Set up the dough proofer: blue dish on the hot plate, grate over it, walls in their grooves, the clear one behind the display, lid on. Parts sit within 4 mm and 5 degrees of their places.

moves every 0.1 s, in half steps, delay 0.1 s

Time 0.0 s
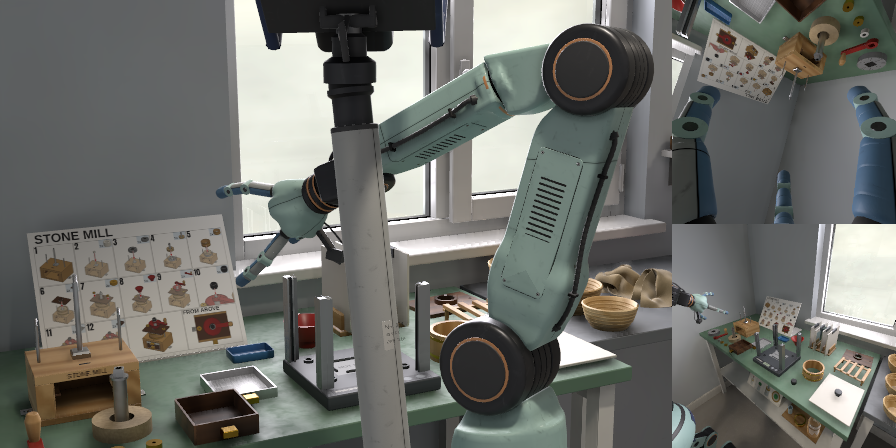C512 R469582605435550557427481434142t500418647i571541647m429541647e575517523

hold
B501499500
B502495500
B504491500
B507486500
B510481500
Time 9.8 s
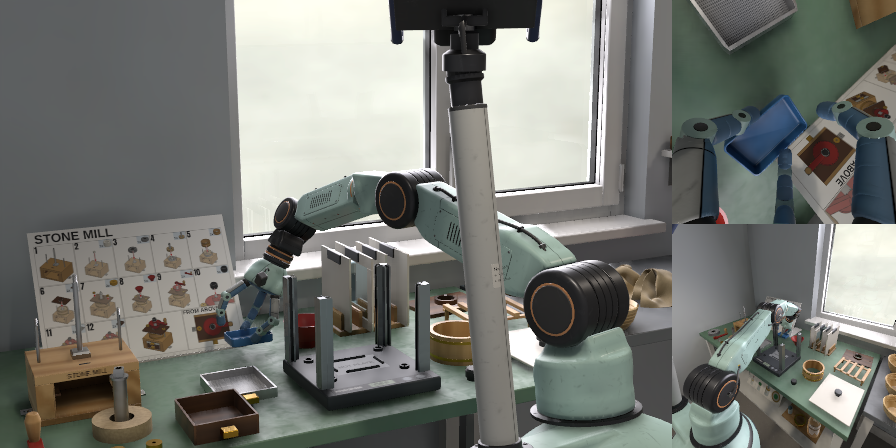C512 R451655716454587481427475563067t500461647i542524646m468520647e534579664

R535452501
R547444498500504500500
R563438496500504500500
R576438495500504500500
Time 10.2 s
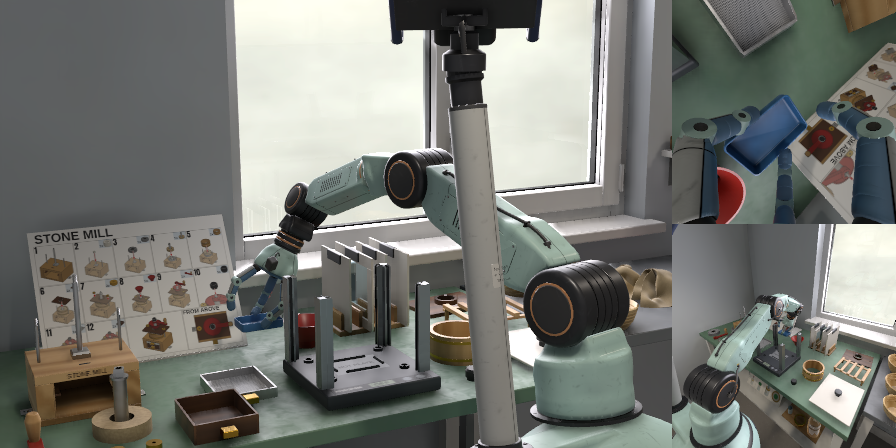C512 R458646716453587482428475565067t500461647i542524646m468520647e539567662

R586444488499504498500
R592454482499506498500
R593466475
R592476466499502498500
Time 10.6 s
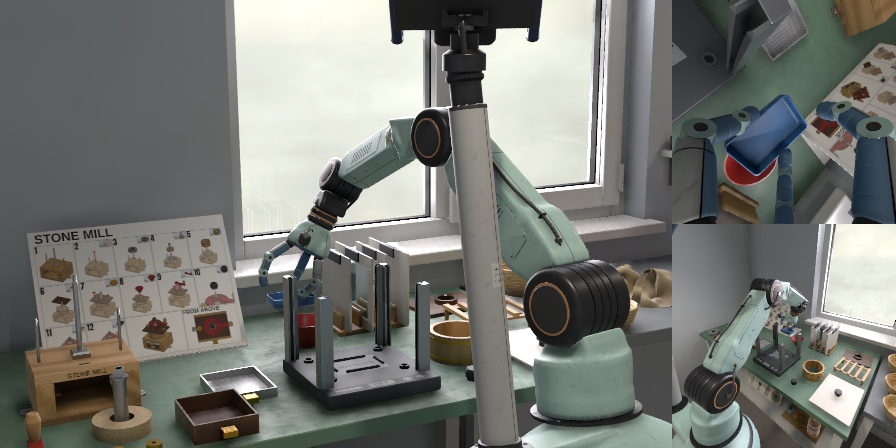C512 R476634714452586485431474568067t500461647i542524646m468520647e551548655

R589488453499502498500
R581500439
R565514426499498498500
R546528418499494498500
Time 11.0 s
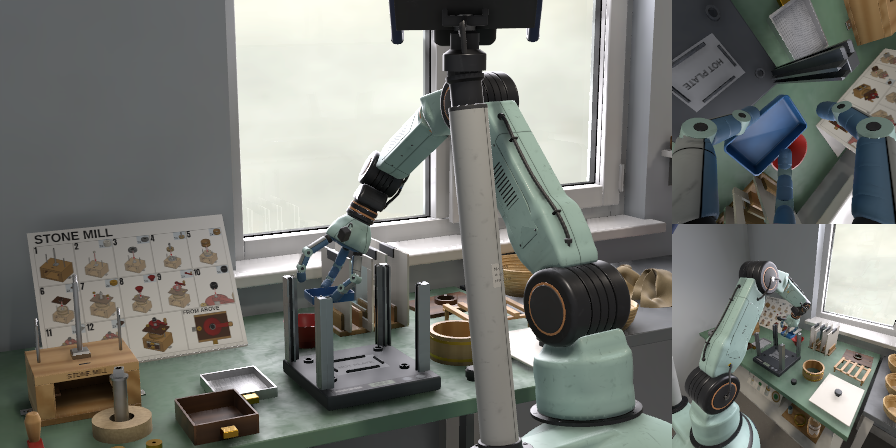C512 R495630704452586486433474569067t500461647i542524646m468520647e562534645

R533546422499492498500
R526558431497492499500
R520562449497494499500
R512558467499496498500
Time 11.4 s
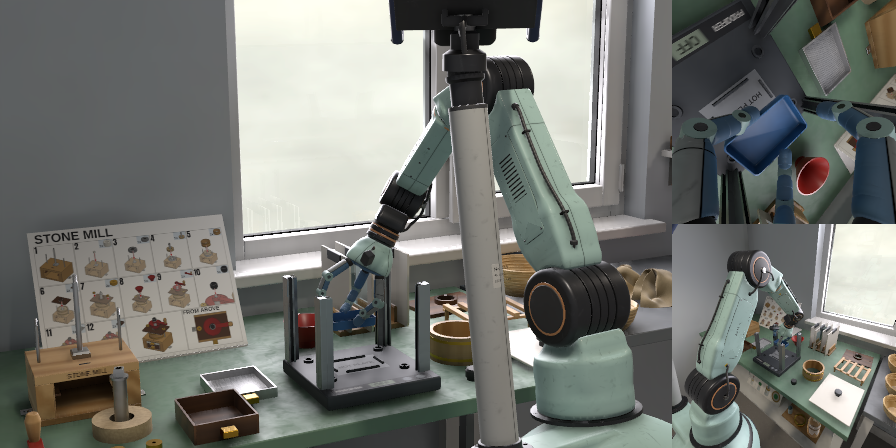C512 R503640687453586484430474566067t500461647i542524646m468520647e565529639

R506548482
R502536495
R500520500
hold
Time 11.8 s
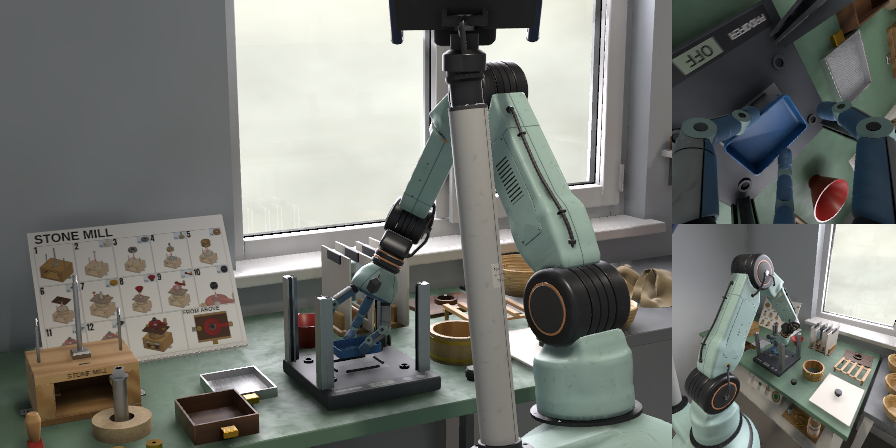C512 R505650682453587482428475565067t500461647i542524646m468520647e563531642

hold
hold
R502508499
R503516501497498499500
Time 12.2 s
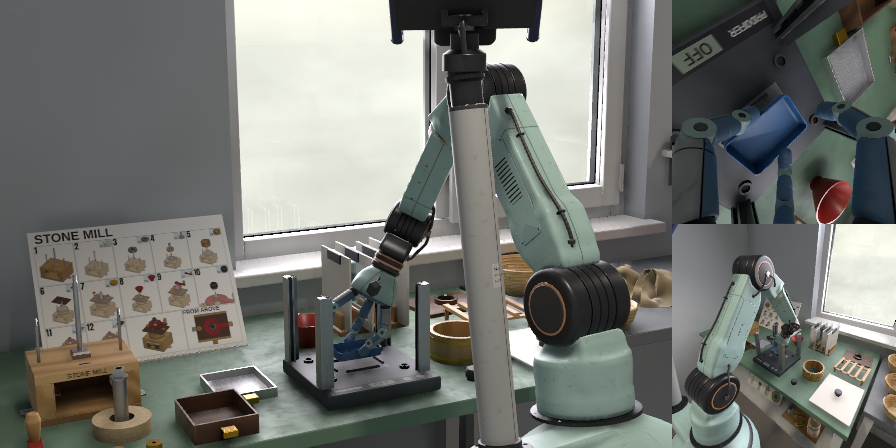C512 R505651682453587483428475565067t500461647i542524646m468520647e563532642

R503518501
R502516499
R502516499
R500514500
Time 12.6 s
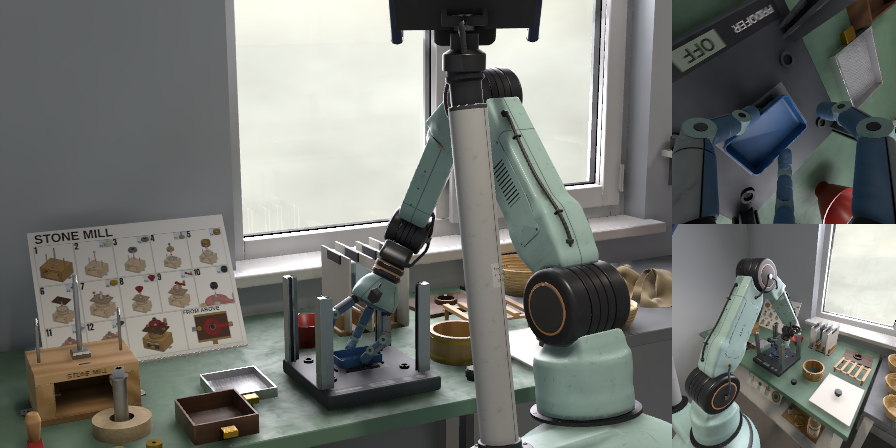C512 R506655682454587481428476565067t500461647i542524646m468520647e562533645

hold
hold
Rt500502500m499498499
Rt500503500m498497499
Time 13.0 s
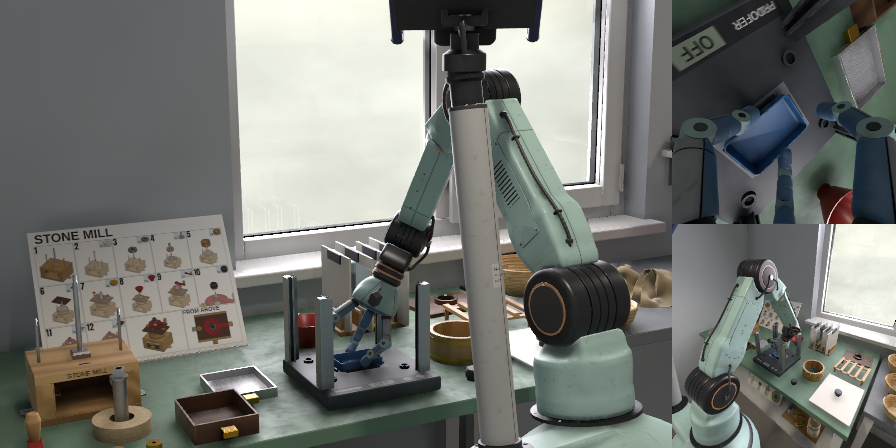C512 R506656682454587481428476565067t500461646i542524646m468520647e561534646

Rm499497499
Rt500501500m501498500
R501498502t500499500i501501500m501500501
R508484503t500496500i503502500m499501501
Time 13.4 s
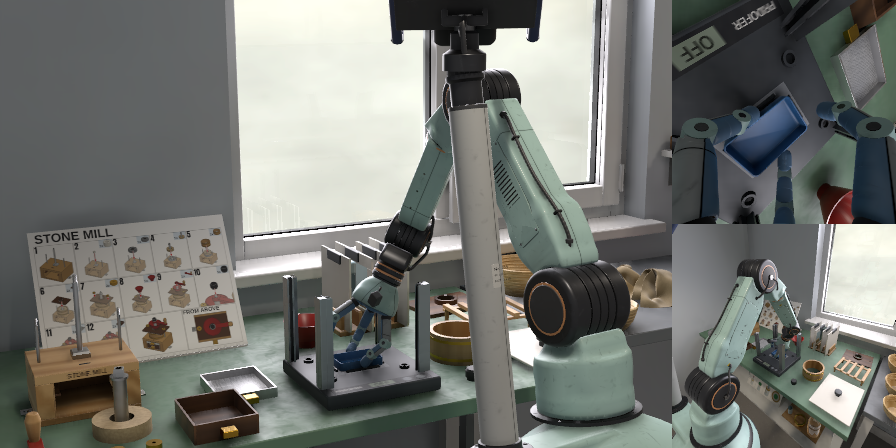C512 R506656682454587481428476565069t500461647i542524646m465521647e561534645

R518468508t500495500i505503500m497502500
R525456509t500490499i504502500m492504499
R523456508t500493499i499500500m493503499
R513474505t500496500i496498501
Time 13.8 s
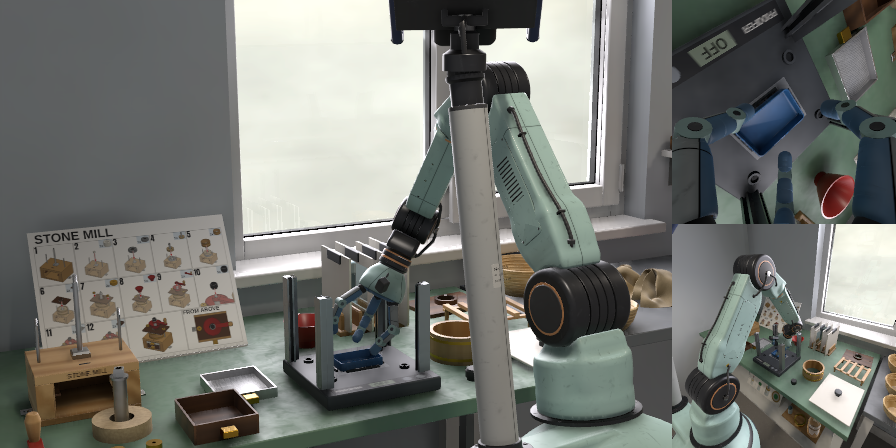C512 R510649683454587481428476565081t500453647i546526646m461524647e564531643

Ri496498500m498500500
R500500500
hold
R500498500500502500500t500494500i505503500m495503500
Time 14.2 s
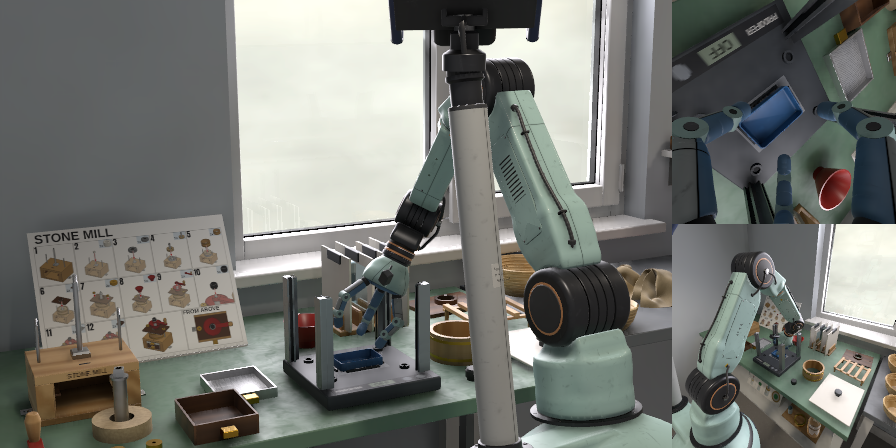C512 R511647684454587481428476565082t500451647i542524646m458525647e566530641

R500492500498508501500t500484500i514508500m486508500
R500482500496514500500i514508500
R502470499494520500500
R504462500492524501500
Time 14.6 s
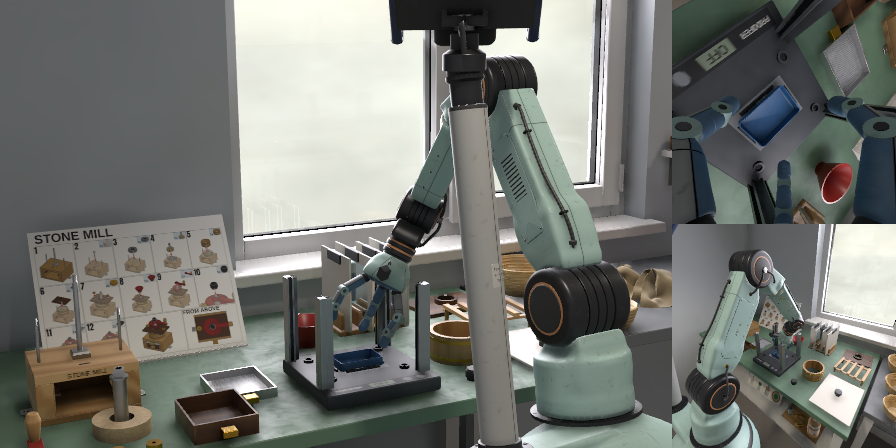C512 R511644684453586483433477571110t500437647i554531647m446531647e567529640

R507456501491530499500
R510452504491534499500
R515452509492536501500
R519452514490536502500
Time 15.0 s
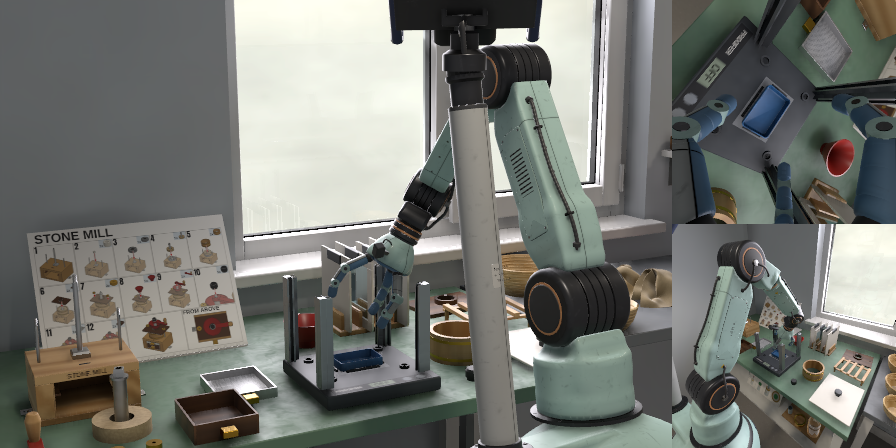C512 R513634685449585489452482586114t500435647i556532646m444532647e571524633

R523454519492536501500
R528458525494536502500
R534464531494536502500
R542468539496536502500
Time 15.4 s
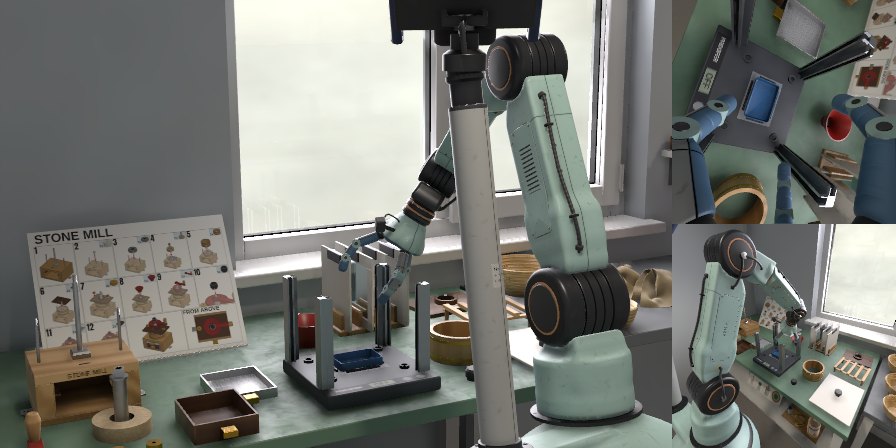C512 R518624690446584499477487597114t500435647i556532646m444532647e575520625

R551472550498536501500
R559478558500536500500
R566486566502536499500
R570496571504534498500
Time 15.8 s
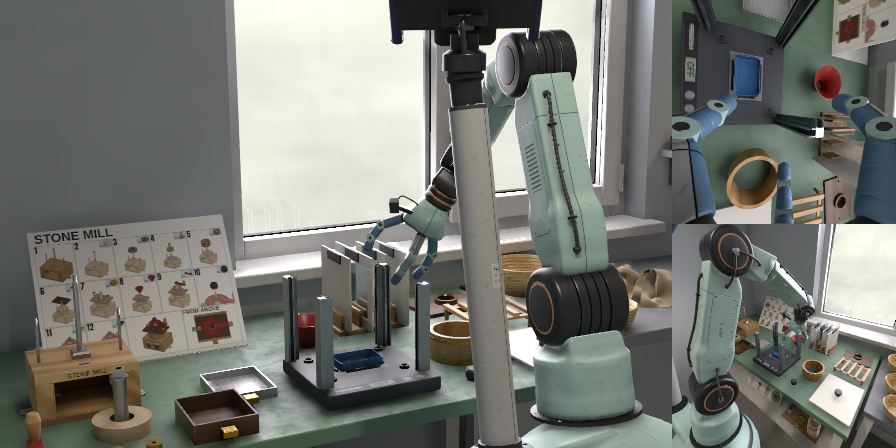C512 R530619702447584512505488599114t500435647i556532646m444532647e578519622

R574504574506534498500
R572510576507532497500
R572514574507528495500
R571518572507528495500
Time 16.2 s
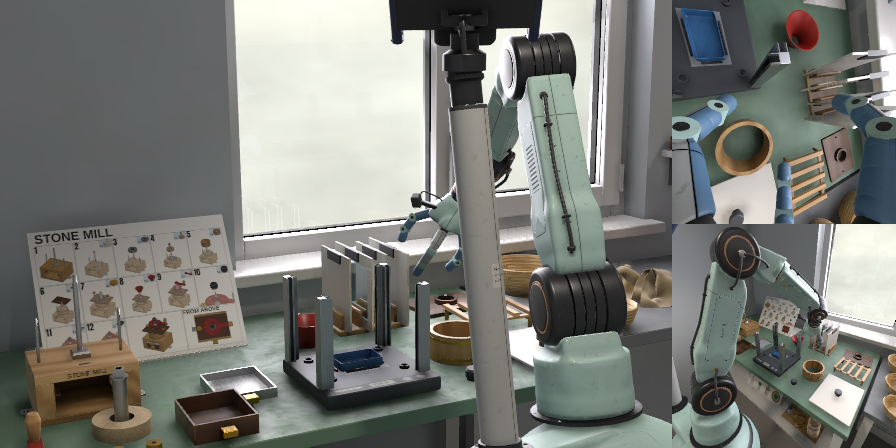C512 R544619717452584526526485595114t500435647i556532646m444532647e580520627

R572522574507528495500
R572526574507526495500
R571530572508524494500
R568534571508524494500
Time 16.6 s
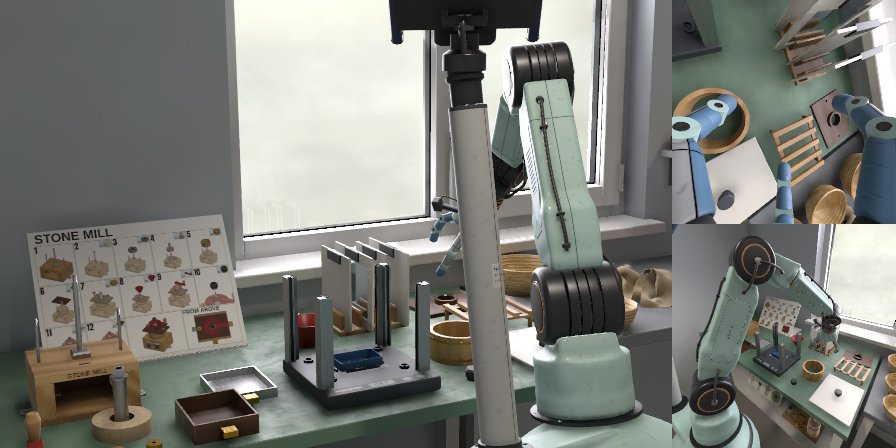C512 R562625735462584539546480586114t500435647i556532646m444532647e582524636

R568538571507524495500
R566542570507522495500
R562548567507522495500
R556552563507522495500
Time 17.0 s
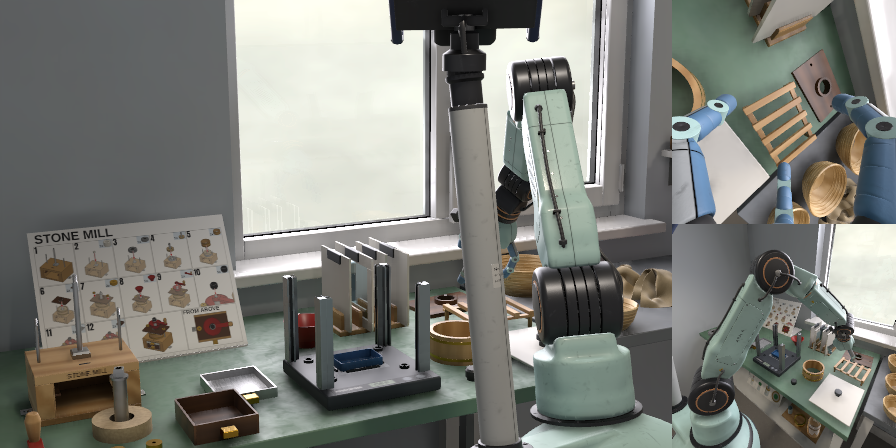C512 R578633751473583549560475576114t500435647i556532646m444532647e586530648

R543552556506516498500
R530552546504512498500
R511542532504508498500
R498532520
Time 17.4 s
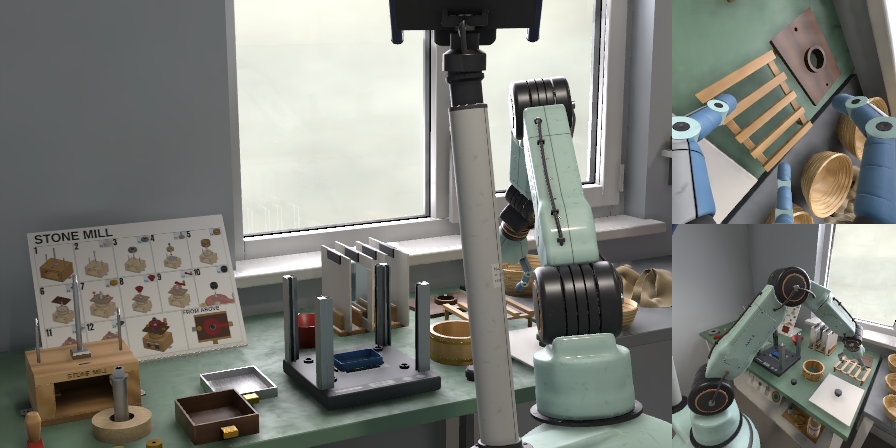C512 R587644762480582553568472568114t500435647i556532646m444532647e589539659

R496516510
hold
hold
hold
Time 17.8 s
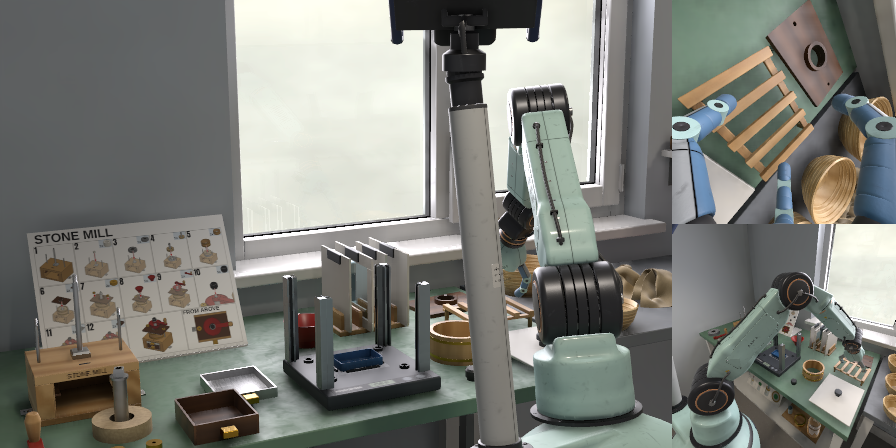C512 R586647764481582554568471567114t500435647i556532646m444532647e589542662

hold
R493514509497500499500
R488528518
R487532521498500501500
R491530519
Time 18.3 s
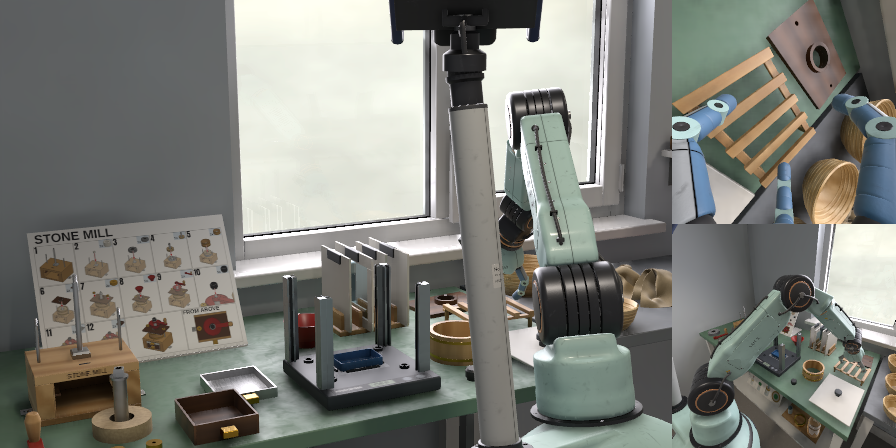C512 R585650766481582553568472568114t500435647i556532646m444532647e588545664

R494528518
R495522515
R496514510
hold
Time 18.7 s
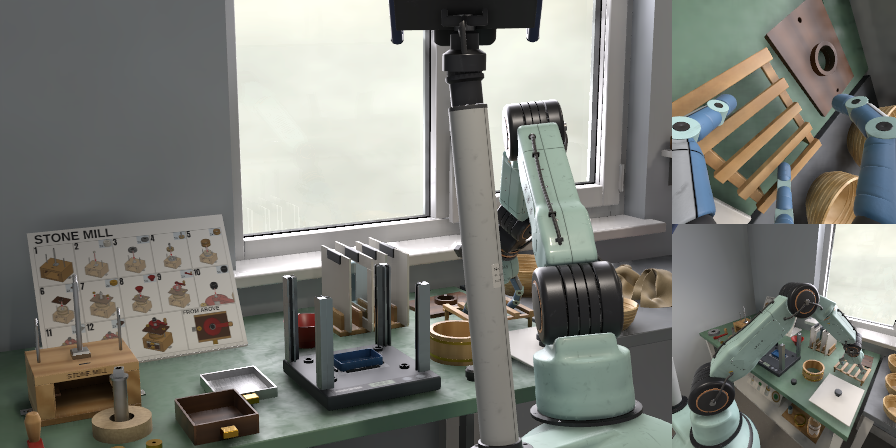C512 R583657770481583553568472568114t500435647i556532646m444532647e588550669

R500500500
hold
Rt500507500m506497500
hold
Rm505497500
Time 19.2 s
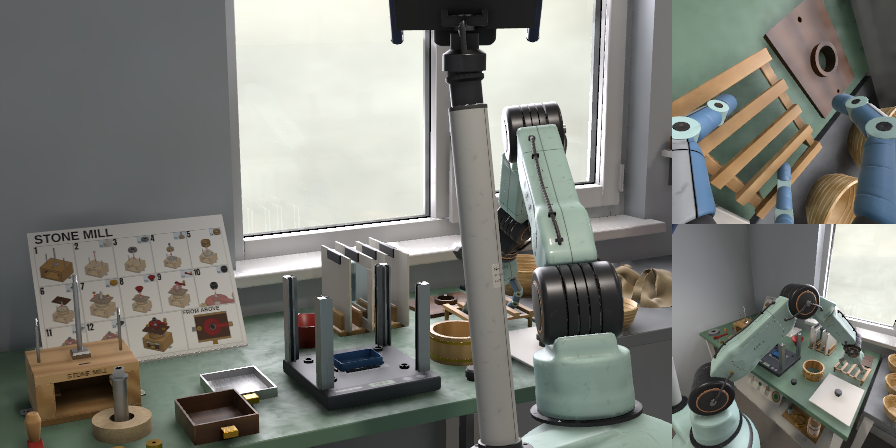C512 R583657770481582553568472568112t500437647i556532646m445532647e588551669

Rm503498500
Rt500505499m504496500
Rt500508498m506495500
Rt500510498m507494500
Rt500512498m508492500
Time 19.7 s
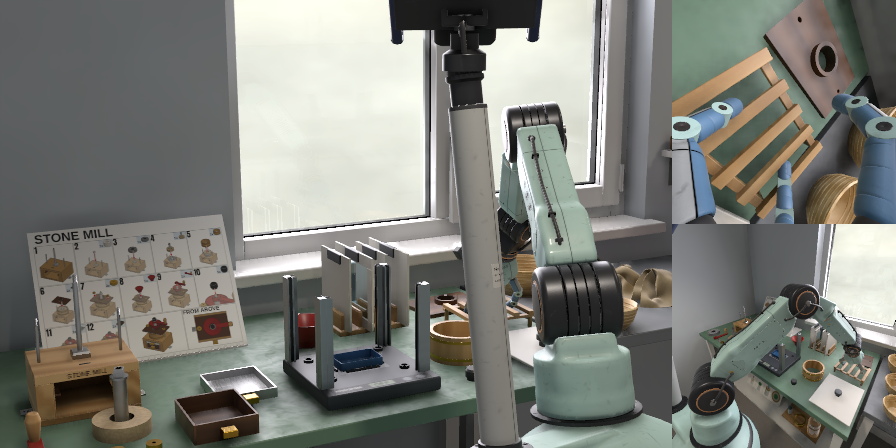C512 R583657770481582553568472568106t500443645i556532646m449531646e588551669

Rt500511500m509490500
Rt500510501m510487500
hold
hold
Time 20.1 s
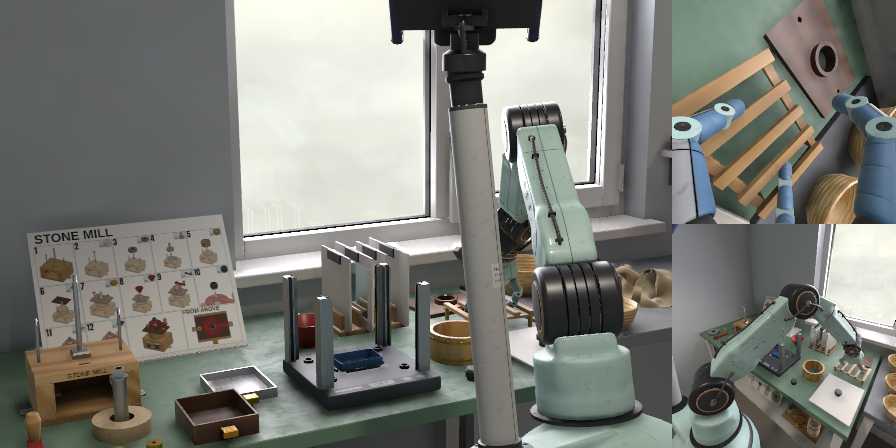C512 R583657770481582553568472568105t500445646i556532646m449532646e588551669

R500482500
R500466500
R500458500
R500462500
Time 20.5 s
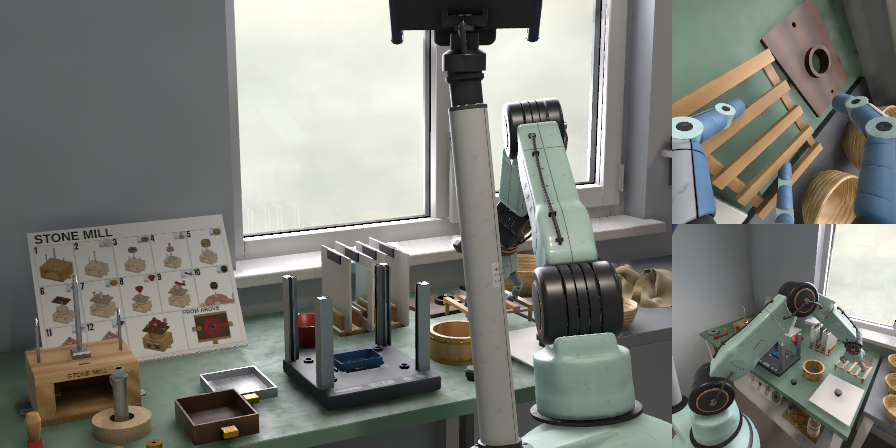C512 R583652770481582553568472568105t500445646i556532646m448531646e588549668

R502478499
R502492499
hold
hold
R497490493504504500500
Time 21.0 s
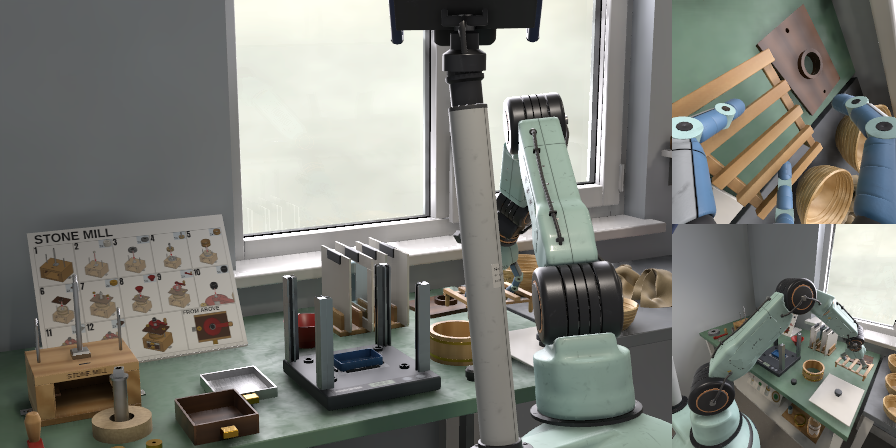C512 R583648770481582553568472568105t500445646i556532646m448531646e588547666

R494480485510510503500
R493470477512518504500
R492462469512522504500
R489456463514526503500
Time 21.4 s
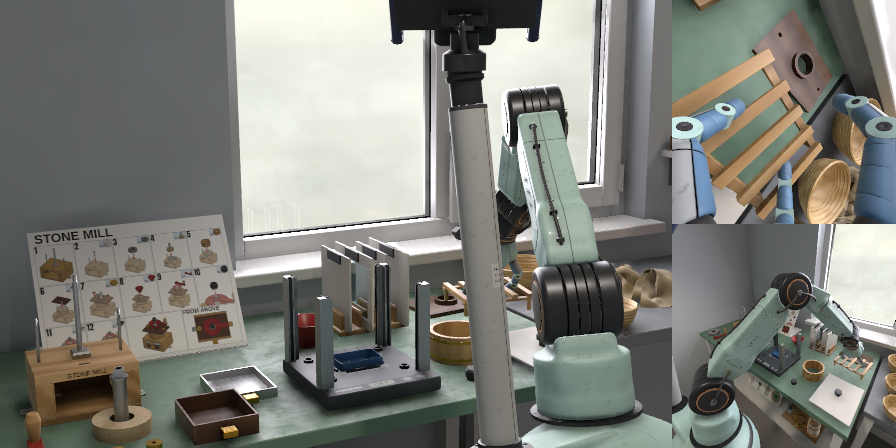C512 R582644768484579560573469561105t500445646i556532646m448531646e586542661

R487454462513528501500
R481454454508530499500
R475450445504530500500
R473452444500526500500
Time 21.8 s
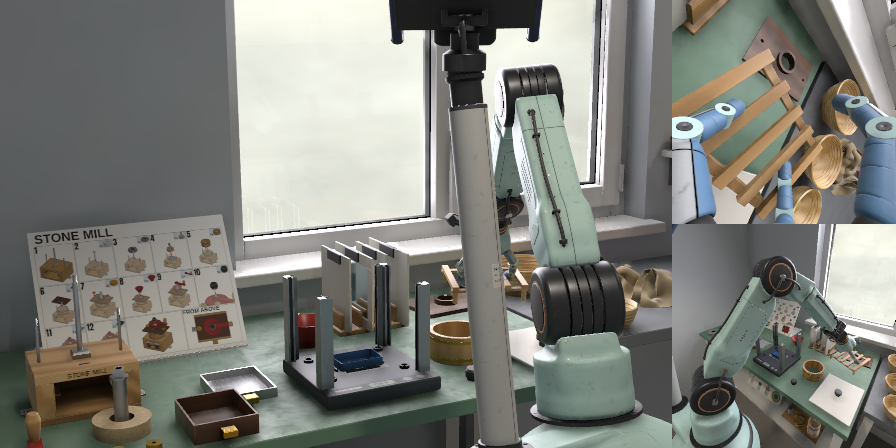C512 R580634759497573569584465541105t500445646i556532646m448531646e581532649

R469460446495520498500
R467468446489516500500
R459466441487512501500
R448458431486508502500
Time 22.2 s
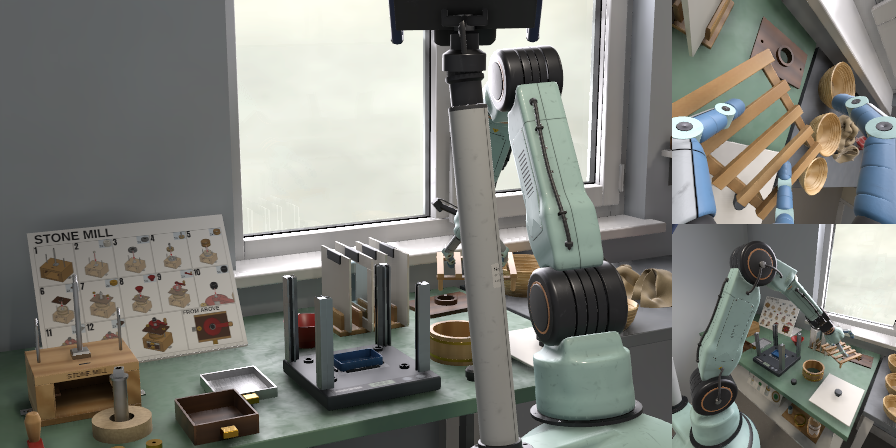C512 R574624747508574567590465527105t500445646i556532646m448531646e578525637

R439454426486500502500
R435454427488494503500
R431454433490488502500
R428456435492484501500
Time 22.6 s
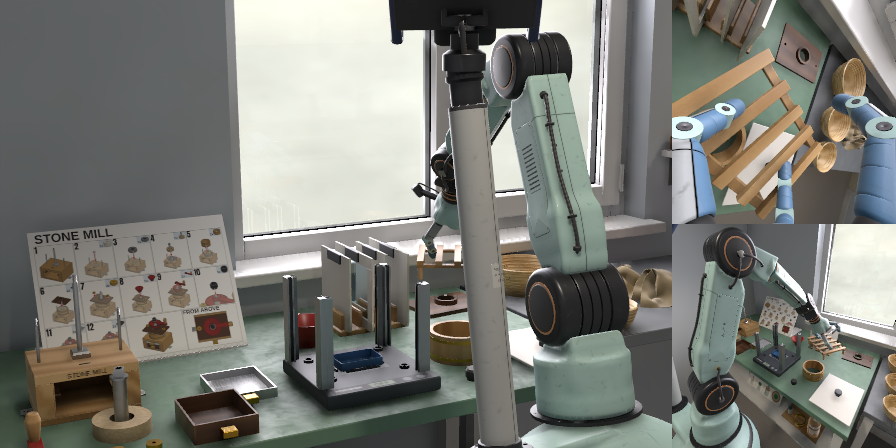C512 R561615731508580560590469529105t500445646i556532646m448531646e577519623

R424460436494480502500
R420464438497478503500
R417468439498476501500
R414474438500474500500
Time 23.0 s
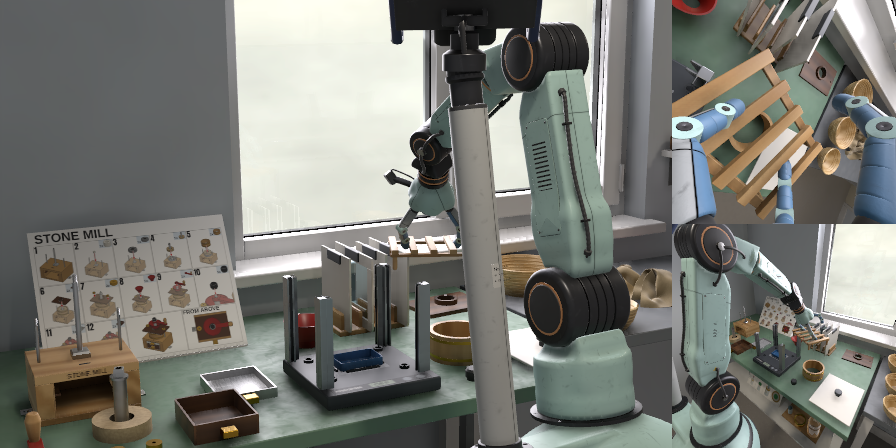C512 R545606717499582557586471543105t500445646i557532646m448531646e580516611

R415480440501474502500
R414484438501472502500
R413494436498472501500
R413502436498474501500
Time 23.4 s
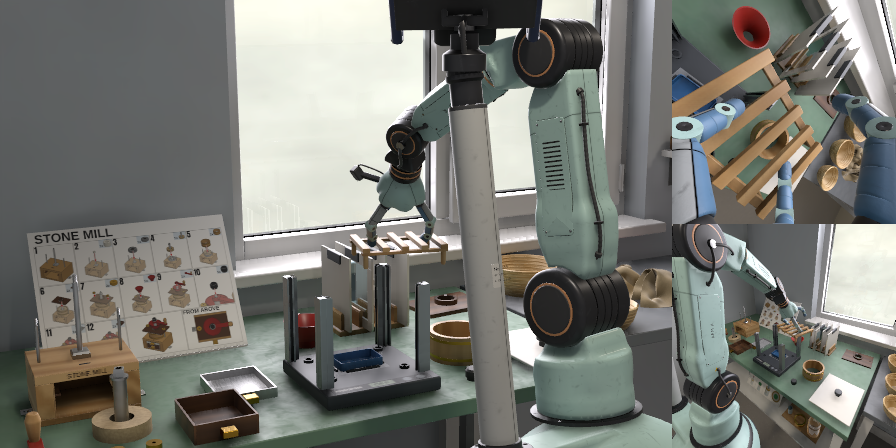C512 R528602705490582556577471556105t500445646i557532646m448531646e583514606

R420518442499476503500
R429538449499478503500
R451554466500484500500
R477568486
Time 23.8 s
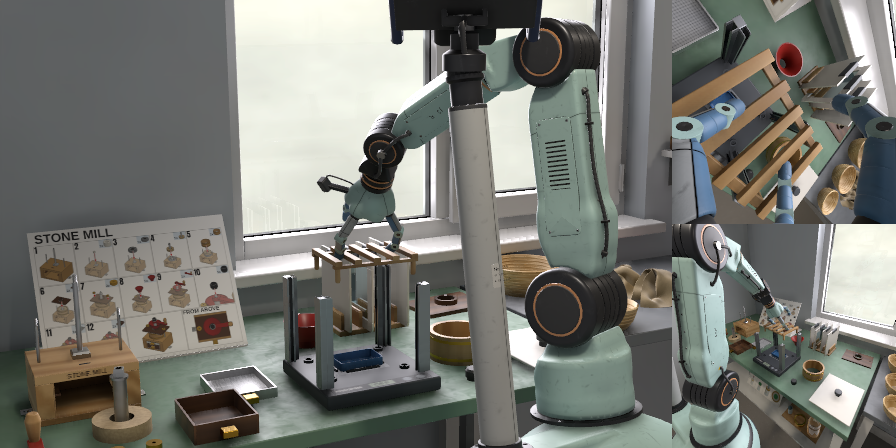C512 R509606690479583552564471571105t500445646i557532646m448531646e582515607

R493572499
R498570501
R500568500
R500566500
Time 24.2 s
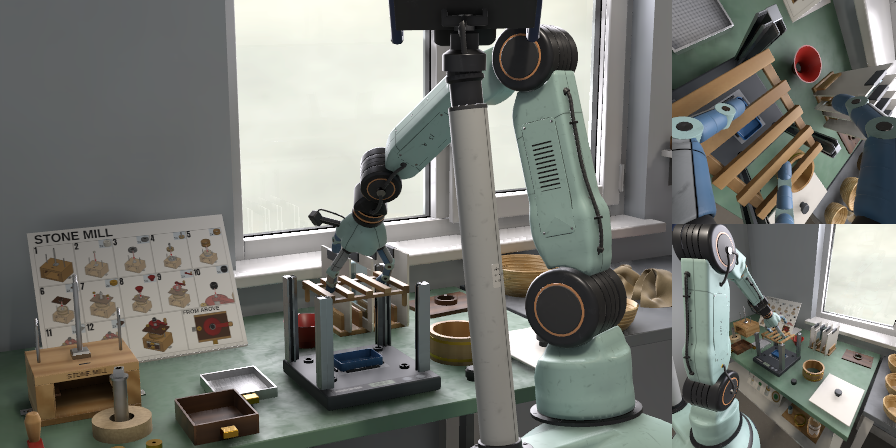C512 R506619688478583552562471573105t500445646i556532646m448531646e575517613

R498562501
R498556501501500502500
R500550500
R500548500
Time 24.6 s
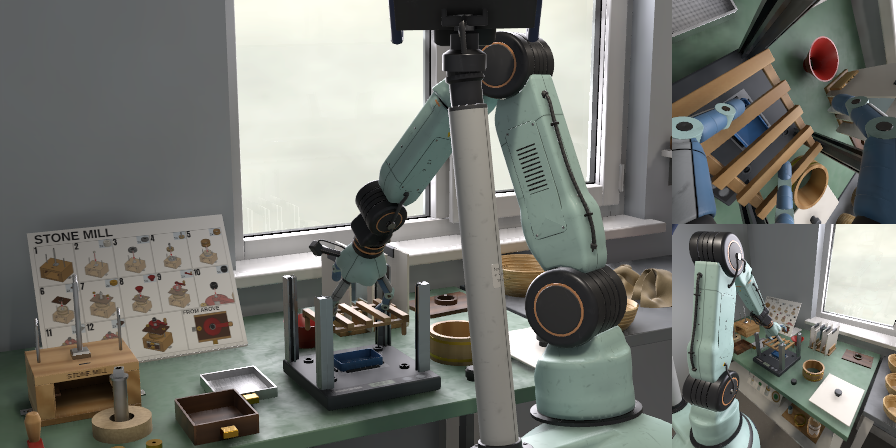C512 R506635688477582552562471573105t500445646i556532646m448531646e568520619

R500542500
R500532500
R500518500
hold
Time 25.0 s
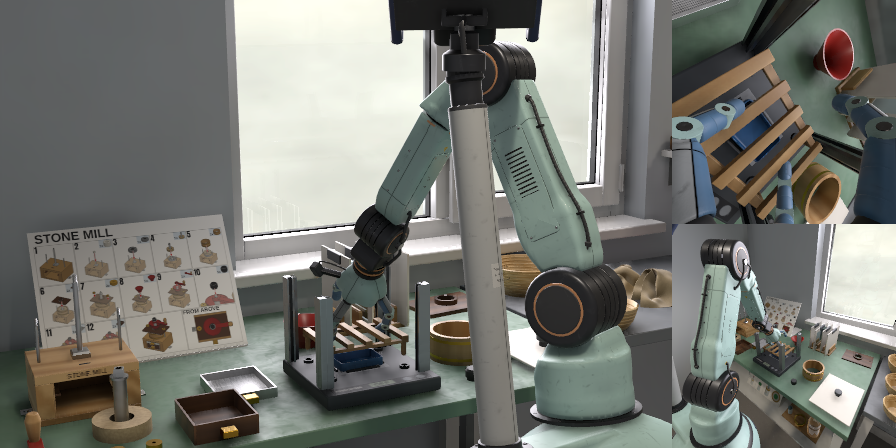C512 R506644688477582552562471573105t500445646i557532646m448531646e562523624

hold
R500500500
R501508497499498498500
R500514496
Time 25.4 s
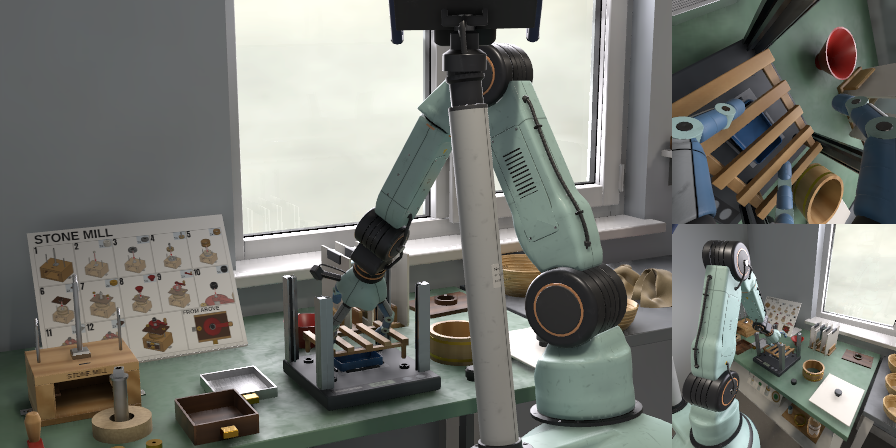C512 R506645688477582552562471573105t500445646i557532646m448531646e562523624

R499516498
R500514500
R502512499
R502512499
